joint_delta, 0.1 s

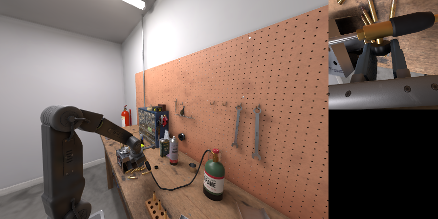R joints -31 -2 130 18 28 16, 312 167 1019, 28 34 -90, 7 -94 -34, 24. Camera 74 -425 1446, 58 80 -16, 81 -58 0

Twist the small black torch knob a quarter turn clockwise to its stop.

R567506491723523275476
